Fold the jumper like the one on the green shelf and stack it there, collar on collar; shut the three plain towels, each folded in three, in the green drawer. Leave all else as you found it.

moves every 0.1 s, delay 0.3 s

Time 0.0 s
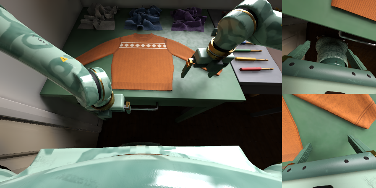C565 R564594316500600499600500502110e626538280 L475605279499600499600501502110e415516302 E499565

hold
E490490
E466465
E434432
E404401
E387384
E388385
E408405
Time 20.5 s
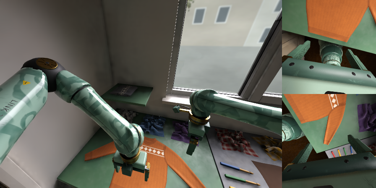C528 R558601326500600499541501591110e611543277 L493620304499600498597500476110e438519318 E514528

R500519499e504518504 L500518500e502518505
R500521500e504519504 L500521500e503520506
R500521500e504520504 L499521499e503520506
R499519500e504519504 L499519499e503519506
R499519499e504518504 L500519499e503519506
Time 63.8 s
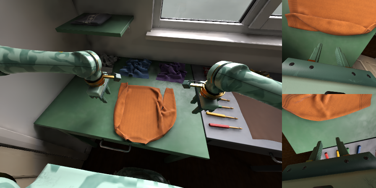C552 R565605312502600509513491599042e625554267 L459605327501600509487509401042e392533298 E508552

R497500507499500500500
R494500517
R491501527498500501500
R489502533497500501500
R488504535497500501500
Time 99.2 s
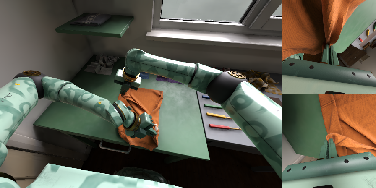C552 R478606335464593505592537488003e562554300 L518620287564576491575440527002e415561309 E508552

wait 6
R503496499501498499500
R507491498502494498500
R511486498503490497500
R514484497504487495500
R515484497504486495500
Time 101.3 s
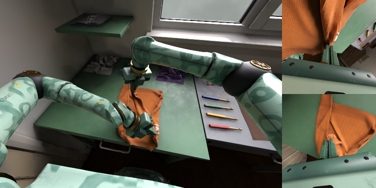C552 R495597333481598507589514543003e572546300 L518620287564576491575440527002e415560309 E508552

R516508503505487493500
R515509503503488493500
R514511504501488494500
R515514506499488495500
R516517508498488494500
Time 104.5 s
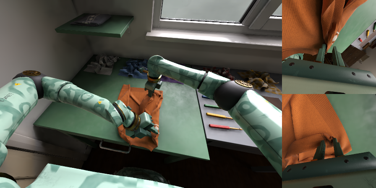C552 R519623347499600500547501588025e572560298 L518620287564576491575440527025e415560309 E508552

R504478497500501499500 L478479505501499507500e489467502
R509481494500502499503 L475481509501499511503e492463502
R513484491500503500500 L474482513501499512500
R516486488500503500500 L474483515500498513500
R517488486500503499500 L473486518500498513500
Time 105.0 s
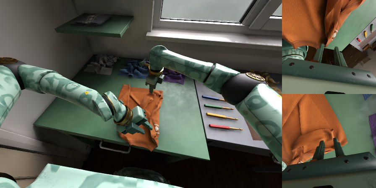C552 R520612346500600500548500588031e575554299 L508610289558581492579446528034e409549309 E508552

R517490485499503499503 L473489519501498513504
R517492485499503500500 L473493520501497512500
R515494486500503500500 L474497519500496511500
R513496487500503500500 L475499520499493510500
R513497486499503500500 L476500522499491509500
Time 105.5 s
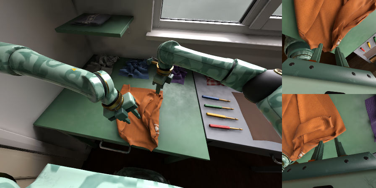C552 R529605339500600500553500585034e587549297 L494602298539592495588464531038e404531307 E508552

R512498486499503500500 L477501522500490508500
R512497486499503500500 L477500522500490507503
R512497485500504499500 L477500523499490507500
R512498485500504499500 L478500523499490507500
R512498485500503500500 L478500525500490507500
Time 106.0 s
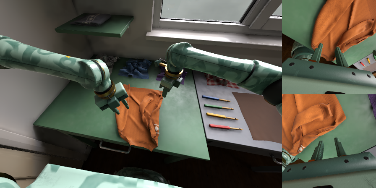C552 R536603332500600500558500582034e596547293 L481602309525597499587478544040e399526303 E508552

R511498485499503500500 L478500525500490507500
R511498484499503500500 L479499526499490507500
R511499483500503500500 L479499527499490507500
R511499483500503500500 L480500528499490507500
R510499483499504500500 L481500528500490507500
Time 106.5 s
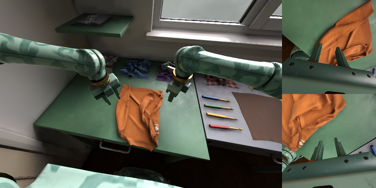C552 R543602324501600500563499578034e605546289 L469602322513599500579490560041e397523301 E508552

R507499486499503500500 L484499523500492506500
R505499490 L489499516500495504500
R503499495500501500500 L494499508500497502500
L498500502500499501500
hold
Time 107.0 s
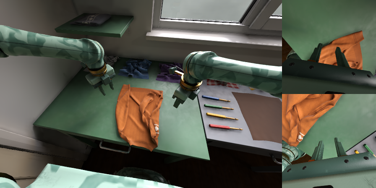C552 R548602316500600500567500574034e612544284 L459602336501600500569499573041e399522302 E508552

hold
hold
R491500497500501500500e494503504 L502500503501498500500
R481500495500504500500e488502509 L504501507500496500500
R471500494500506500500e480499515 L506502512500494500500
R463501493500508500503e474498519 L508504515500493500500
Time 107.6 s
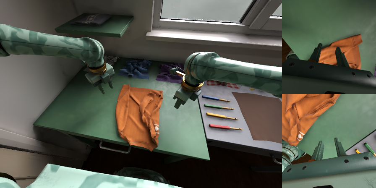C552 R548602315500600500568500574034e613544283 L458602337500600500567500574041e400521303 E508552

R460502492500508500500 L509505516500492500500
R460502493500508500500 L509505516501491499500
R460502493500509501500 L509505515501491499500
R460503494500509501500 L509506515500492500500
R461503495500508501500 L509506515500492500500
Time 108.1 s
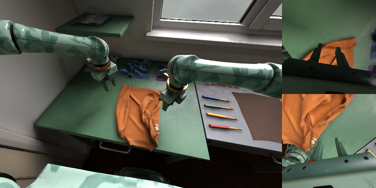C552 R532603312501600500576499566037e601544291 L461604344499600499559501581041e406522307 E508552

R462504495500508501500 L509506515501492500500
R462504496500508501500 L509507514501492500500
R461505497500509501500e463505507 L509507514501491500500
R462507498500509500500e463506505 L508508514500491500500
R463508498500509500500e463506503 L508509514500491499500
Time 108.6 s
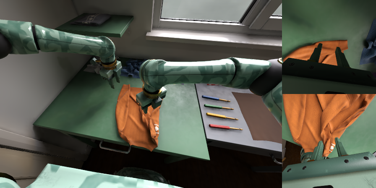C552 R511605309501600500585500553037e582542299 L466608353500600500545500589041e414525311 E508552

R462511498500509501500 L509510514501490499500
R463513499500508501500 L509510514501490500500
R464515500501509501500 L509511513500491500500
R465517501501509501500 L509511512500491500500
R472514501500507500500 L506509510501492500500
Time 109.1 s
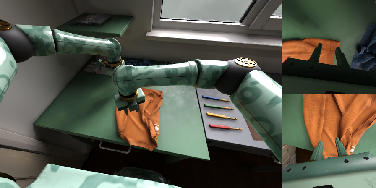C552 R490609308501600499593500537037e562545301 L470612361500600500529500596041e423529314 E508552

R479510500500505500500 L505506507501494500500
R489505500 L503503503
hold
hold
hold
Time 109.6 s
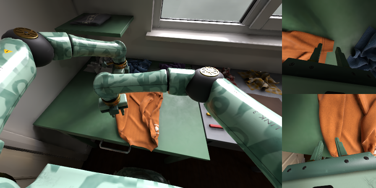C552 R474616309501600499597499524037e544549298 L474618367500600500514500599041e431534317 E508552

R500502500 L499502499
R501506500501500501503 L500504499
R501509500 L500507499
R501511500 L501509499
R500512500 L500511499
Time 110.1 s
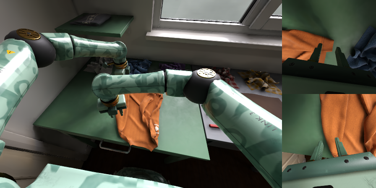C552 R473617309501600500597500523037e544550298 L474618367500600500513500599041e431534317 E508552

R500511500 L500510499
R500509499 L501508499
R500507499 L501505499
L500502500
hold
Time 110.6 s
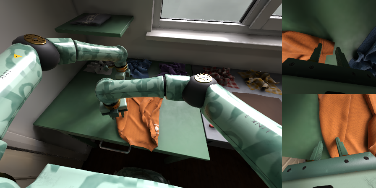C552 R474623309500600500597500523040e544554297 L474624367500600500514500599041e432538317 E508552

hold
hold
R500500500 L500500499
R500501500 L500502499
R500502499 L500503499
R500503499 L500503500
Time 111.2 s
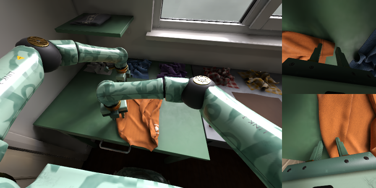C552 R473625309500600500597500523040e544555297 L475625367500600500514500599041e432539317 E508552

R500503500 L500502500
R500502500 L500502499
R500502499 L500503499
L500503500
R500502500 L500503500
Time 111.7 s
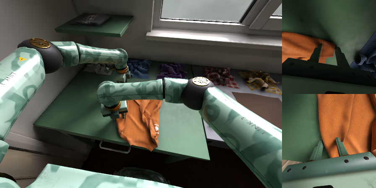C552 R473626309500600500597500523040e543556297 L474627367500600500514500599041e433540317 E508552

hold
hold
L500503500
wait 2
R500503500500501501497 L500503499500500500497
hold
R501502500 L499502499500500500496
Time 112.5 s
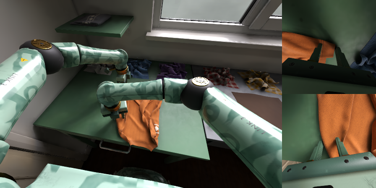C552 R473627309500600501597500523040e543556297 L475627367500600500514500599041e433541317 E508552

R500502499499500500496
L499503500501499500500
hold
R500502499500500501497 L500502499500500500496
hold
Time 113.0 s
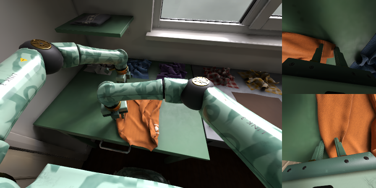C552 R473627309500600500597500523033e543556297 L475627366500600500514500599034e433541317 E508552

R500502500500500501497 L499503499
hold
R500502499499500500497 L499503499501500500497
hold
R499503500500500501500 L499503499
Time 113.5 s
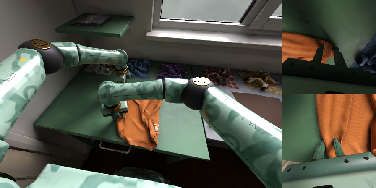C552 R474627309500600501597500523027e544556297 L475627366500600500513500599030e432541317 E508552

hold
R500502499
hold
R500502500500500500497 L499503499500500501496
R500502500499500500508
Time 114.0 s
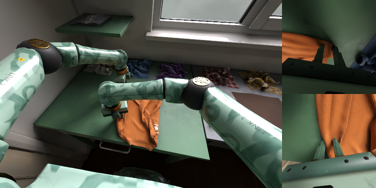C552 R474627309500600501597500523024e544556297 L475627366501600500513500599027e432540317 E508552

L499503499
L499503499500500500500
R500502499500500501497 L499502499500500500497
L499503499
R500503499500500500497 L499503499500500500497
hold
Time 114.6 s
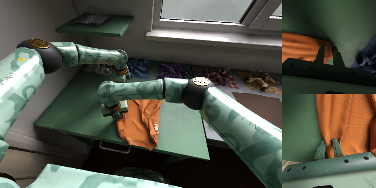C552 R474627309500600500597500523022e544556297 L475627366500600500514500599023e432540317 E508552

R499502500500500500497 L499503500500500500497
L499503499
R500502499499500501497 L499503499500500501497
R500502499
R500503499500500500494 L499503498501500500494
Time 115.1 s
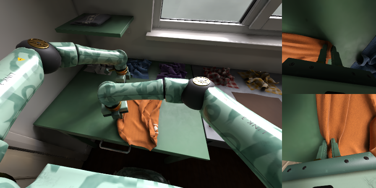C552 R474627309500600501597500523014e544556297 L474627366501600500514500599015e432540317 E508552

R500503499500500500494 L499503497501500500494
R500502499
L499502498
hold
R500502499500500500490
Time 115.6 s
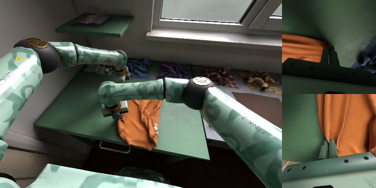C552 R474627309500600501597500523005e544556297 L474627365500600501514499599004e431540317 E508552

hold
hold
R500500499499500502500 L500498500
R501497499499501503500 L501494499
R502493499500502504500 L503488499499501500500
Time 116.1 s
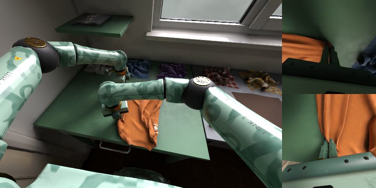C552 R474627309500600501597500523004e544556297 L474627364500600501514499599004e430539317 E508552

R503489499500503505500 L504483498499502500500
R504488498500503506500 L505481497500502500500
R505489499500503507500 L506483497500502501500
R506490499500504508500 L508484496501503501500
R506491498500505508500 L510484495502504500500
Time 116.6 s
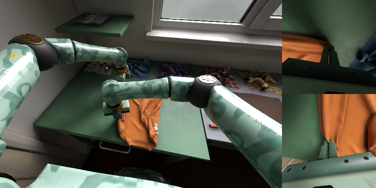C552 R475624309494600501598505520004e549555298 L475623364500600500515500599004e430537317 E508552

R506491498500505508500 L511484494502504500500
R507492498499505508500 L512485493502504500500
R509494498499506509500 L514489492502504500500
R509495498500506509500 L515491492502505500500
R509496498500506509500 L515495493502505500500
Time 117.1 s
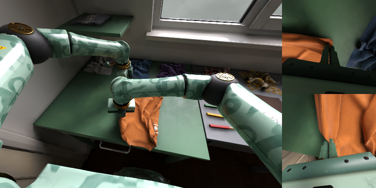C552 R478618308481598502597519513004e560555299 L480614362500600502521498598004e431531316 E508552

R509498498499506508500 L515498493502505500500
R510499498498506509500 L517499492502505500500
R511499498498506509500 L518499492502506500500
R511499497498506509500 L518499492502506500500
R511498498498507509500 L517500493502506500500
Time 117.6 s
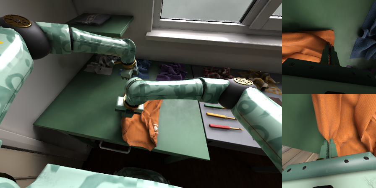C552 R483616308466594504594534502004e574558298 L488610358500600506529494595004e433527316 E508552

R511499498498507509500 L515501494502505500500
R510500498498506508500 L515502493501504500500
R509501498497506507500 L514505493500504500500
R509503498497506507500 L512509494500503500500
R510505498497507507500 L511514495500503500500
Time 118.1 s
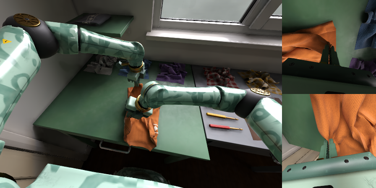C552 R489616307451587506586549489004e587564292 L497610355501600510539491592004e439527317 E508552

R509506498497507507500 L511515496500503500500
R507506498497505506500 L509513496
R505504499498503504500 L505510497501502500500
R502502499499502502500 L502506498
R500501499 L501502499e504499500
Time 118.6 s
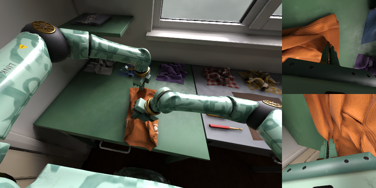C552 R494618306440580508576560475004e598572284 L504617352501600509545491589004e445532317 E508552

hold
hold
hold
hold
hold
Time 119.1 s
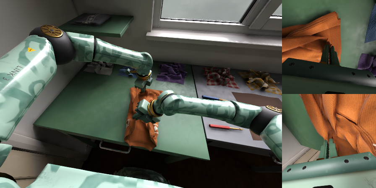C552 R495619306438578508574561473004e599573283 L505619351501599510546491588004e446533317 E508552

R501500500 L500501499
R501502499500500499500 L500502499
R501504499 L500504499
R501505499500500498500 L500505499
R502505499 L500506499
R502505500500501498500 L500505499
R502504500 L501504499500500499500
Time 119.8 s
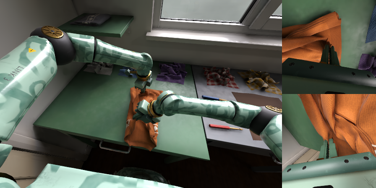C552 R495620306439579508575560473004e599573283 L505620351501599510546491588004e447533317 E508552

R501503499500500499500 L501503499
hold
hold
hold
R500498500500500500510 L500499500500500500505
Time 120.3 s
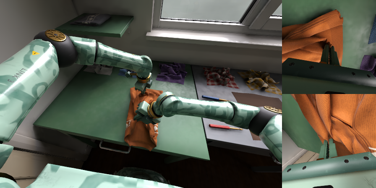C552 R496623305442581508577558472004e598573283 L506623351502599510546490588004e447535318 E508552

R500497500 L500499500500500500512
R500497499 L500499499
R501497499500500500508 L499499499500500500508
L499498500
R501498500
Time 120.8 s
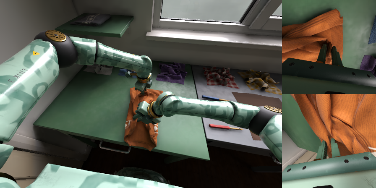C552 R496622305442581508577558473014e598573283 L506623351502599510546490588016e447535318 E508552

hold
L500499499
R500499499
hold
R501499499500500500503 L500498500
R505495499 L500492500
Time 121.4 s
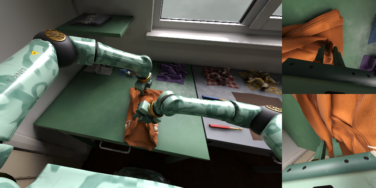C552 R497621305442581508577558473022e599572283 L506623351502599510546490588024e447535318 E508552

R511489498 L501485499500500500504
R518484497500500498503 L501479499500502500500
R524481496500500496504 L499476499500504501500
R525481497499498493500 L493478498498509501500
R526481500499497489500 L488481497497514501500
R525482502499497487500 L482484497497515502500
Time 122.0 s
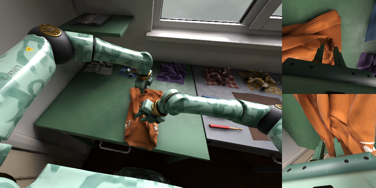C552 R501617305443582508577557472028e603569282 L506617351502599510547490588028e446532317 E508552

R526483504499497486503 L478486496497515502504
R526486506499497486500 L476489496496515502500
R526488507499497486500 L474491497496516502500
R527492508499498487500 L474493497497516501500
R527496508499498489500 L476495497498516501500
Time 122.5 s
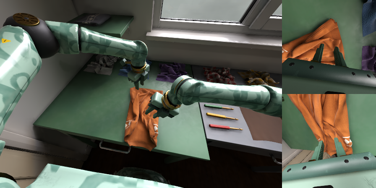C552 R517607306461592505589539476032e609551285 L497607349501600504568496573032e435527317 E508552

R528497509499497491500 L478497498500516501500
R528498510499497492503 L478498498500516501503
R528498511499498493500 L477498498500515500500
R529499513500498493500 L477498498500515500500
R530499514500498492500 L477499498500516501500
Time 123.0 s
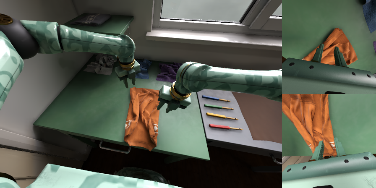C552 R530604310478598502595522480032e610544285 L485604348500600501586500552032e425527315 E508552

R530499515499498492500 L477499499500516501500
R530499517499498493500 L476499499500516500500
R529499517500498493500 L476499499500515500500
R524499513500498494500 L481499498500512500500
R517499510500499496500 L486499499500509501500
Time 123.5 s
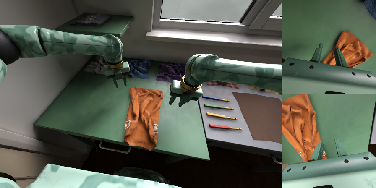C552 R546603317491600501598509483035e614540282 L473603347500600501597500524035e413529311 E508552

R509499506 L492500499500505501500
R503499502500500499500
hold
hold
hold
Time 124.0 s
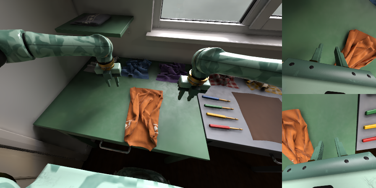C552 R557603324499600500599500486035e615539281 L464603347500600500600500504035e406530308 E508552

hold
R496502505 L506501503500502500500
R491505512 L512504507500504500500
R487508520 L517508511500506500500
R483510525501500500496 L521510513500507499496
R481512526 L522511513500508499500
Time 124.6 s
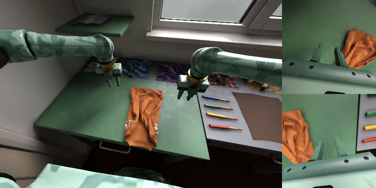C552 R556604326500600500599500486035e614539283 L466604348500600500600500502035e407530309 E508552

R480512526501499500496 L521512511500508500500
R480513525 L520513509500508500500
R480514525 L520513509501507500496
R480515525 L518514508501507500500
R481515523501500500497 L516514506501506500500
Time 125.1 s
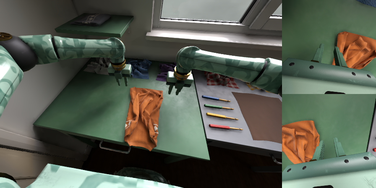C552 R546610339500600500599500487029e602543291 L477610354500600499599500488031e419535314 E508552

R483513518 L513513504500505499500
R488509513 L509509502500503499500
R494504507 L505504501501502500500
hold
hold
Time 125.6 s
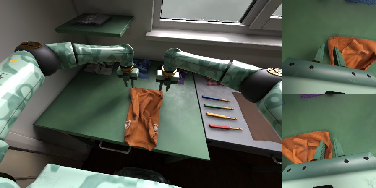C552 R537618351500600500599500487026e585549297 L485618358500600499597499477027e429542316 E508552

hold
L498502499
L497504499500500500497
L496507499
L496509500500499500500e500502500
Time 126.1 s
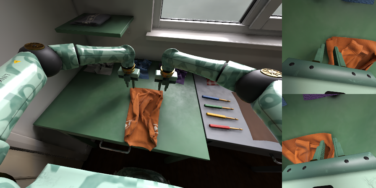C552 R536618352500600500599500487026e582550298 L486618358500600500597500476027e431543316 E508552

L497510500
L500509500
L500508499
L500506500
hold
